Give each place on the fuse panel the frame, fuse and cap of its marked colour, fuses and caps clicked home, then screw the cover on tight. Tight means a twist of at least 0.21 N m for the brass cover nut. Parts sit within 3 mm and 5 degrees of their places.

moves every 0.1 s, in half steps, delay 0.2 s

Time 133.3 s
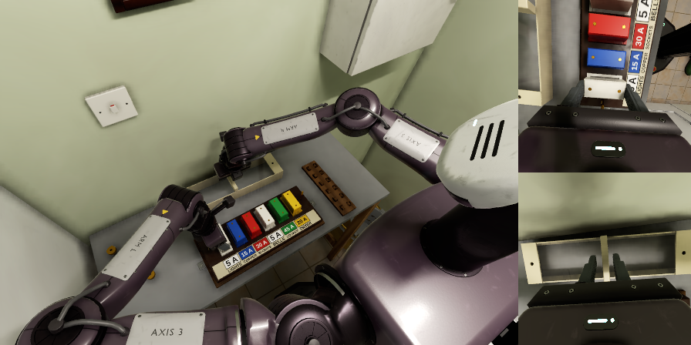C555 R475698386483593532588500547030e555604363 L471697329521597512550500413071e439600255

R502520498 L502512498
R502510498500500502470 L502508498
R504504499
L504504499
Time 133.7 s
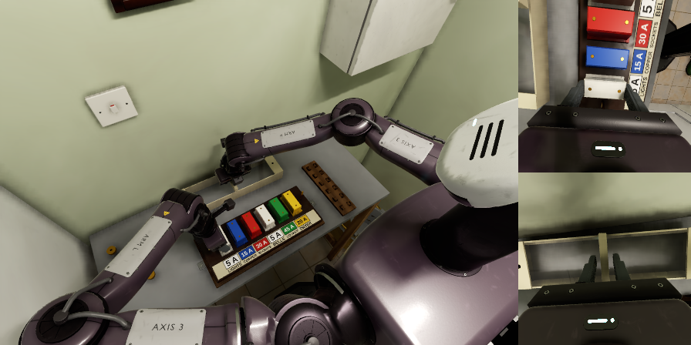C555 R475704387483593532588500547030e556609363 L471701329521597512550500413071e439601256

L504508499
R502498498 L502516498
L502520498e497518503
L502524498e498520508
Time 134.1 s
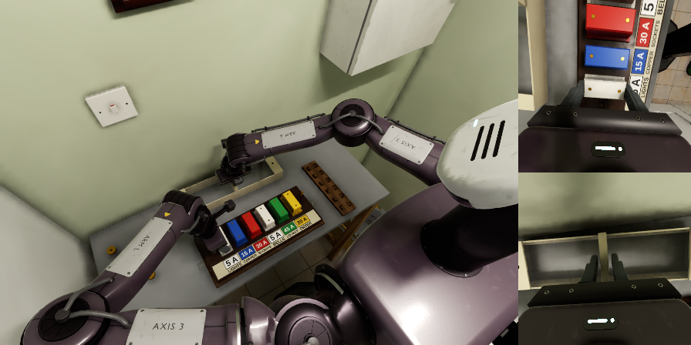C555 R475704387483593532588500547014e556609364 L471703329521597512550500413071e439601257

L504524499e498516508
hold
L502514498
L502504498
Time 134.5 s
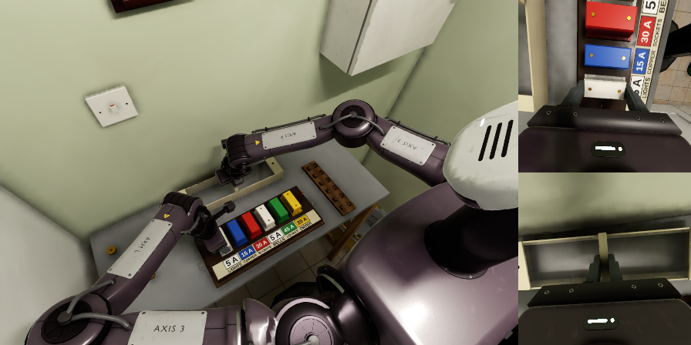C555 R475704386483593532588500547014e555610363 L471703329521597513550501413071e439603256

L504498499
L504494499
L504492499
hold
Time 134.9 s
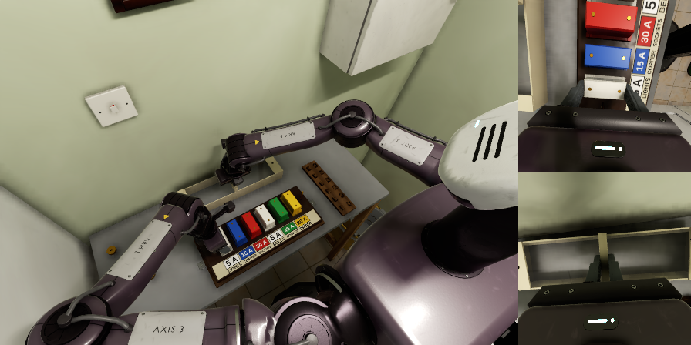C555 R475704387483593532588500547014e556609363 L471703329521597513550501413071e439604256

hold
hold
hold
R507498497
hold
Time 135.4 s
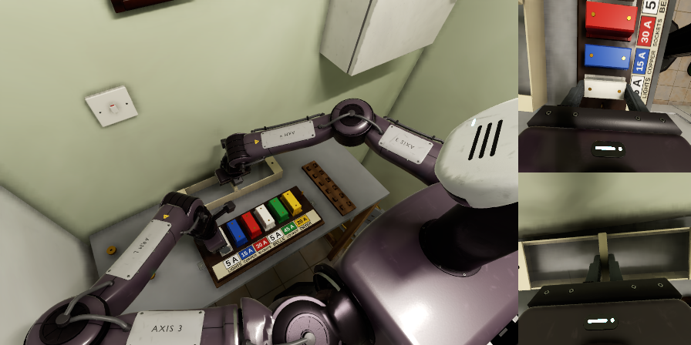C555 R475704387483593532588500547014e556609364 L471703329521597513550501413071e439603256

hold
hold
L504496499500500500511
L504500499
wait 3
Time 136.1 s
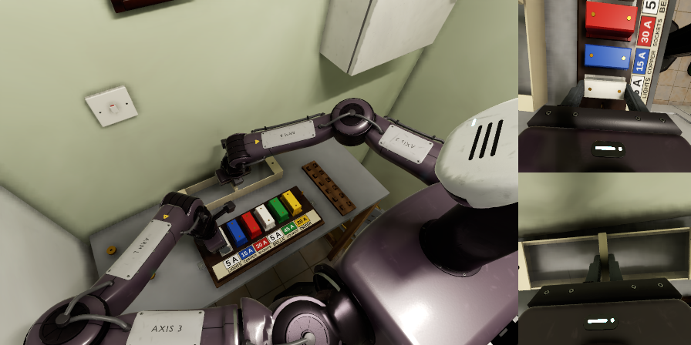C555 R475704386483593532588500547014e556609364 L471703329521597513550501413071e439603256

hold
L501490496
R502496498 L501476496
R502488498 L502452498
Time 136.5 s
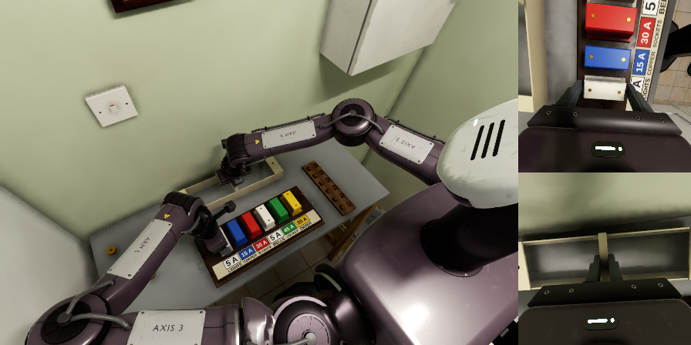C555 R475704386483593532588500547014e556609364 L472703329521597512550500413082e439603255

R504474499 L498434500498500500460
R504452499 L486432499498496502500
R505432497 L470440497499494504500
R508420493 L446460496497490503500
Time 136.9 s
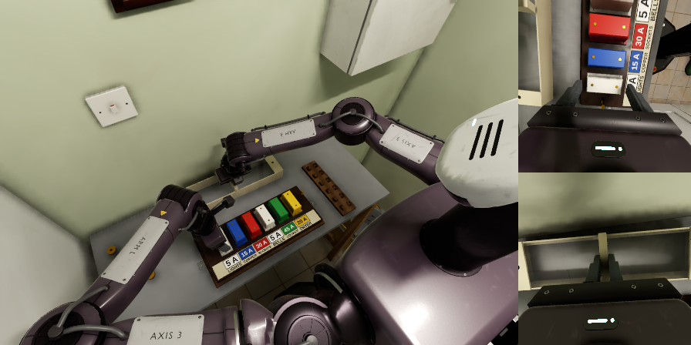C555 R475701386483593532588500547014e557606365 L470692329521597512550500414082e439600252

R511418488 L423482495497486505500e502492492
R518430473 L407500496496484507500e500494498
R530446455 L395510495494482507500e500496510
R541466435500498500500 L393514495494482507500
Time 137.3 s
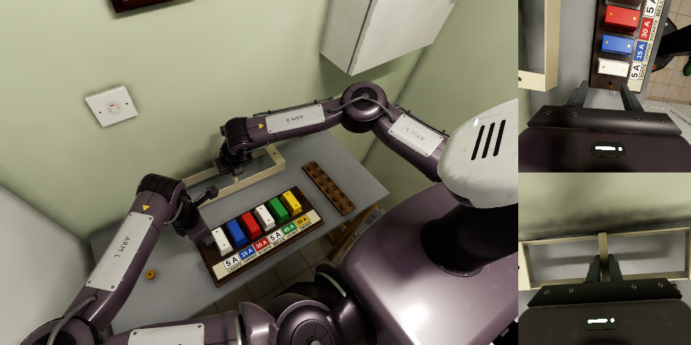C555 R477684384483593532588500547014e560596367 L456685328516598512558500418045e440599248

R550480421e518478510 L393512495494482507500
R556486412500498500500e511462498 L393512493494482509500
R559490409500496498500e505448487 L393512493494482509500
R559494409e500456484 L393512495494482507500
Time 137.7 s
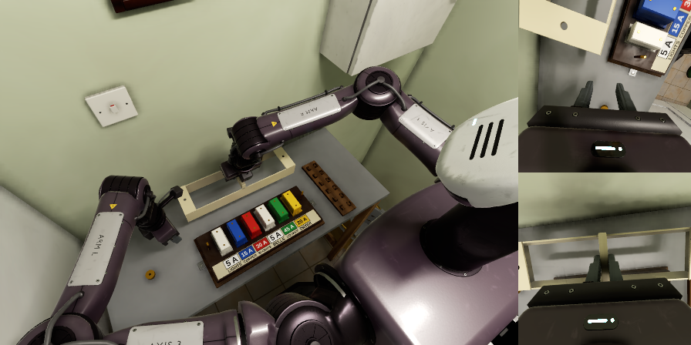C555 R485678369482593532588501548014e565589369 L431688328511599509569500427042e439598252

R556496412e495460478 L393512495494482507500
R544504432500498500500e490476479 L395512495492482507500
R531512454e490494488 L395512495492482507500
R517510477498498500500 L404516497494482507500
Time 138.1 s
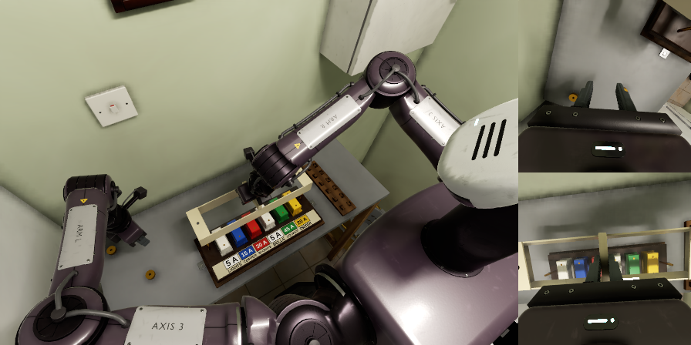C555 R497677350482593532587500549014e565580365 L407691326505600506578499438042e439598263

R508502493 L416520498494484507500
L439528497495490505500
L460536497497494503500
L480540498
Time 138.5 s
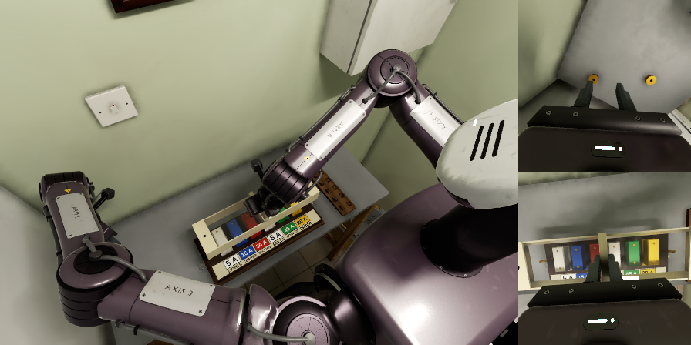C555 R500679346482593531586500550014e564580365 L386696325501600501585499448042e443605281

L497540497500498502500
L505532497
L507518497
L507506495
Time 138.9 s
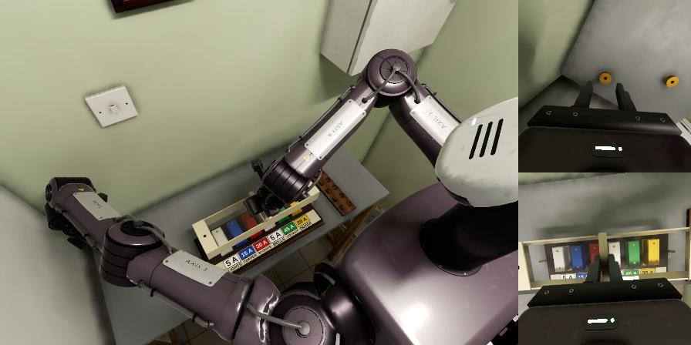C555 R500679346482593531586500550014e564580365 L381705325501600500587499450042e447615290

hold
hold
hold
hold
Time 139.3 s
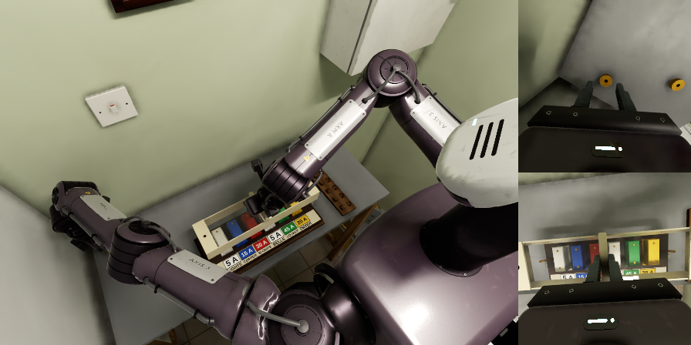C555 R500679346482593531586500550014e564580365 L381707325500600500587500450042e447616290

hold
hold
R502498498 L511496494
L512496492
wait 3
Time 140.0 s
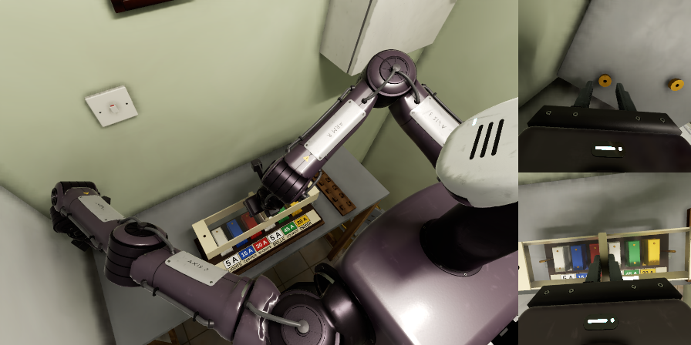C555 R500679346482593531586500550014e564580365 L381707325500600500587500450042e446615289

R502512500 L509512496
R502526500 L509530496
R502538500 L507536495
R502542498 L507530497
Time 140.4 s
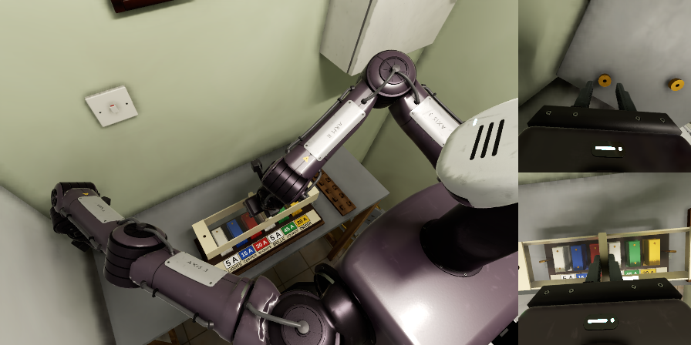C555 R500681346482593531586500550014e563582365 L382709325500600500587500450042e447617290

R503538497 L507520497
R504528499 L507510495502500500475
R504520499 L507502495
R504514499 L510498494500500502500
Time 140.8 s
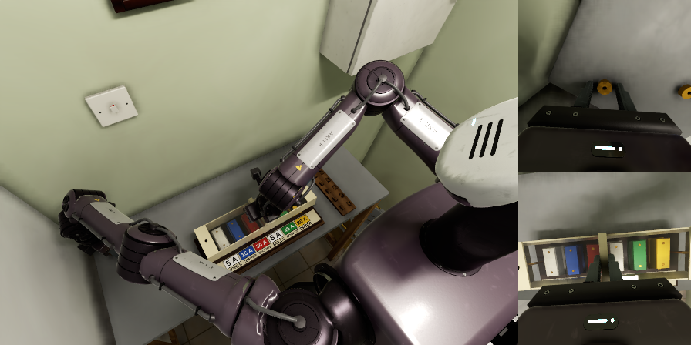C555 R499690346482593531586500550014e561588365 L381716325501600500587499450042e449622292

R502512498 L509496496
R502512498
R502510498
R504506499
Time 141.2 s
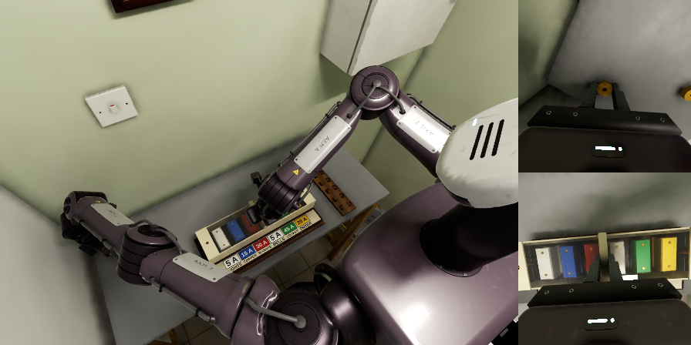C555 R499694346482593531586500550014e560590365 L381717325500600500587500450027e449622291

hold
hold
hold
R502500498500500500514 L509480498
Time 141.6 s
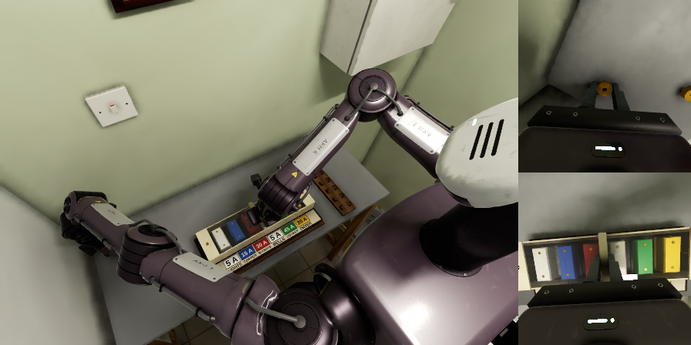C555 R499696346482593531586500550014e559590365 L381717325500600500587500450027e449622291

L511464496
L523448499500496500500
L540440503500492498500
L563446510500490498500
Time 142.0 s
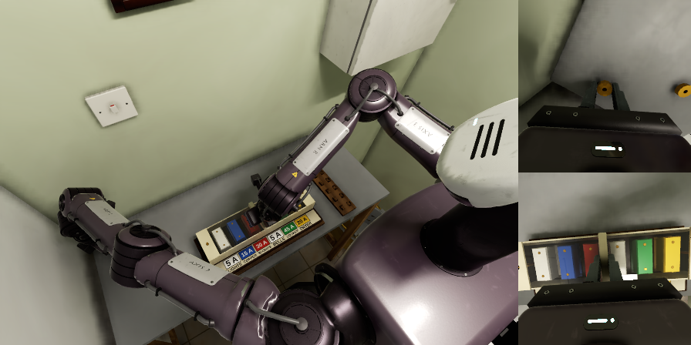C555 R499696346482593531586500550019e559590365 L383710325500600500587500451027e445615287

R504498501 L581460516500486500500
R506486501 L595470523500484500500
R508470502 L603478527498482498500
R517456508498500500500 L605482527498482498500
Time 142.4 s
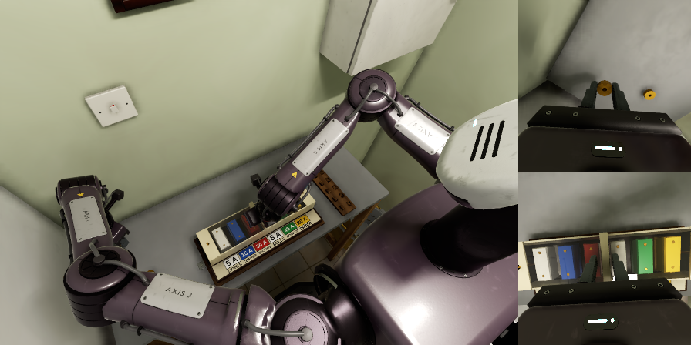C555 R500695346482593531586500550028e560590365 L399701329499600500592501461027e440606272

R529448517 L605482525500482500500
R545458528497500497500e547466527 L605482525500482500500
R562474536493500496500 L605482527500480500500e501490506
R576488547493502496500 L605482527500480498500e504486519
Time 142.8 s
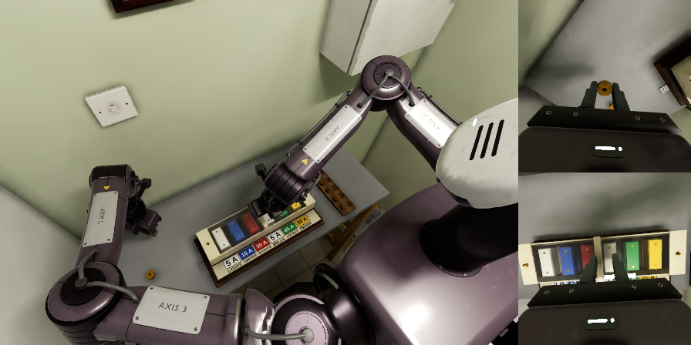C555 R505685350483594529586500551028e568583369 L421697335500600500597500474027e439604267

R584496555493500494500 L605482527500480498500e505480524
R588500554491500494500 L603482527500480500500e509476535
R589502552491500494500 L601482524500482500500e510486539
R586500554491500494500 L603480525500482500500e513478544
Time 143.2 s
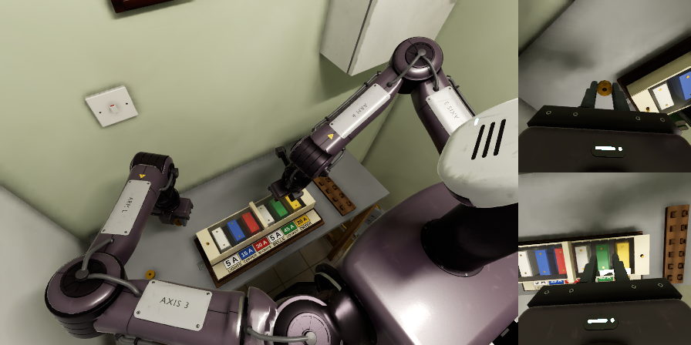C555 R523684362486596523586500550028e587580379 L444694342500600500599500489027e440600272

R586500554491500496500 L603482525500480498500e516480549
R586500554491500496500 L601482526500480498500e521478554
R586500554493500494500 L601482524500480500500e527476561
R586500554493502494500 L601482526500480500500e531482564
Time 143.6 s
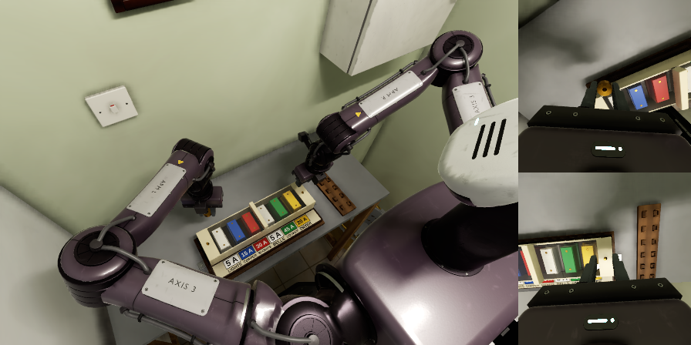C555 R542684374490598517586501550028e611581383 L466690348500600500600500504027e444595282

R586500556491502494500 L603482527500480500500e538476568
R586500554491500494500e590532489 L601482524500482500500e540480568
R586500554493500494500 L601482524500482500500e545488565
R587500552491500494500 L601484524500480498500e553482565
